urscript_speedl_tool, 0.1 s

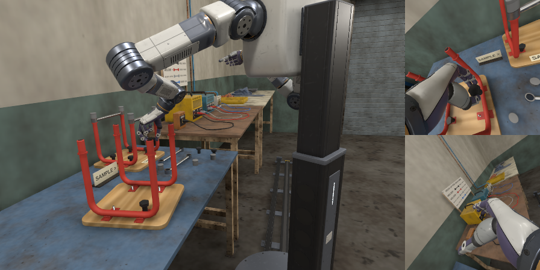R 123 -59 1479, -90 25 36, 34 -11 93, 96, tips 15 -12 123, 21 106 124, 4 106 125, -13 107 122, -28 104 102. L -227 263 1002, -4 99 9, 100 4 5, 26, tips 15 -25 124, 24 -65 126, 6 -66 125, -10 -43 56, -22 -41 51. Base. Camera 1201, -1 25 97, 100 4 0

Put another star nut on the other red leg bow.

speedl(in_tool([0.000, 0.000, 0.000, 0.00, 0.00, 0.00]), a=5) # right
rq_move(0) # right
set_thumb([0.000, 0.000, 0.000]) # right
set_index([0.000, 0.000, 0.000]) # right
set_middle([0.000, 0.000, 0.000]) # right
set_ring([0.000, 0.000, 0.000]) # right
set_little([0.000, 0.000, 0.000]) # right
speedl(in_tool([-0.099, -0.148, 0.130, -0.04, -0.17, -0.71]), a=5) # left
rq_move(227) # left
set_thumb([0.000, -0.022, -0.004]) # left
set_index([0.000, 0.000, 0.000]) # left
set_middle([0.000, 0.000, 0.000]) # left
set_ring([0.000, 0.000, 0.000]) # left
set_little([0.000, 0.000, 0.000]) # left
set_base([0.000, 0.000, 0.00])
